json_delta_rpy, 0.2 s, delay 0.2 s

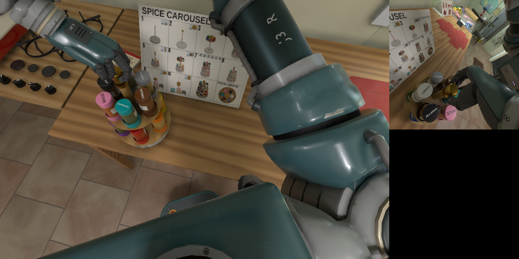R 458 77 297, 1 1 -100, -48 -88 -1, 25, tips 14 26 124, 24 67 125, 6 66 125, -10 43 56, -22 42 51. Base. Head -17 66. Camera 109 -18 643, 39 -12 -91, -30 -95 0

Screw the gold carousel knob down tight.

{"arm": {"rotation": {"roll": -0.1, "pitch": 0.1, "yaw": -0.4}, "grip": 0.28, "thumb": {"thumb_x": -1.3, "thumb_y": -6.6, "thumb_z": 1.1}, "index": {"index_x": -0.2, "index_y": 4.3, "index_z": 1.0}, "middle": {"middle_x": 0.0, "middle_y": 3.1, "middle_z": 1.1}}}
